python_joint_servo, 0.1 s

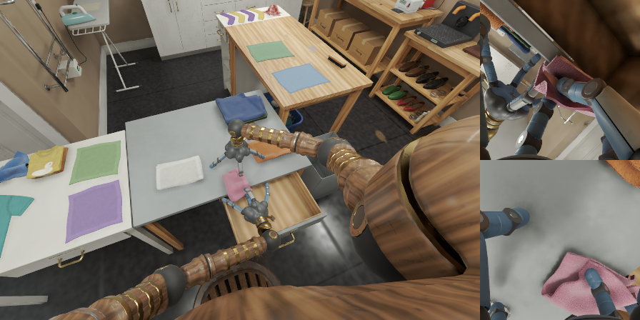R joints 45 51 -97 79 53 -78 -131, 676 -221 827, -1 0 -100, -99 14 1, 113, tips 0 -65 179, 146 0 157, 0 68 179, -146 0 157. L joints -15 15 -76 67 -59 -81 107, 496 -206 819, 95 0 -31, -31 0 -95, 2, tips 0 8 179, 116 0 177, -1 -14 181, -122 0 175. Torso joints 534. Base. Head -20 56. Camera 102 -27 1766, 52 -19 -83, -34 -94 0
right.servo_j([0.779, 0.898, -1.701, 1.373, 0.927, -1.355, -2.288])
right.gripper.move(0.113)
right.move_thumb(0.000, -0.065, 0.179)
right.move_index(0.146, 0.000, 0.157)
right.move_middle(0.000, 0.068, 0.179)
right.move_ring(-0.146, 0.000, 0.157)
left.servo_j([-0.264, 0.255, -1.333, 1.162, -1.037, -1.407, 1.873])
left.gripper.move(0.002)
left.move_thumb(0.000, 0.008, 0.179)
left.move_index(0.116, 0.000, 0.177)
left.move_middle(-0.001, -0.014, 0.181)
left.move_ring(-0.122, 0.000, 0.175)
torso.move(0.534)
base.move(0.000, 0.000, 0.000)
head.move(-0.348, 0.977)

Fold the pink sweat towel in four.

right.servo_j([0.772, 0.898, -1.699, 1.362, 0.915, -1.338, -2.289])
right.gripper.move(0.097)
right.move_index(0.146, 0.000, 0.158)
right.move_middle(-0.001, 0.061, 0.179)
left.servo_j([-0.260, 0.261, -1.330, 1.160, -1.035, -1.399, 1.870])
left.gripper.move(0.000)
left.move_thumb(0.000, -0.025, 0.153)
left.move_index(0.115, 0.000, 0.177)
left.move_middle(0.000, 0.037, 0.138)
left.move_ring(-0.129, 0.000, 0.171)
head.move(-0.346, 0.977)
